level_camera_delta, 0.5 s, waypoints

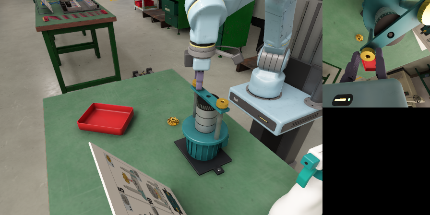R 99 304 533, 0 100 0, -4 0 -100, 36. Camera 1364, -1 58 81, 100 2 0

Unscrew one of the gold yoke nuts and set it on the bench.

R485500510501631500500
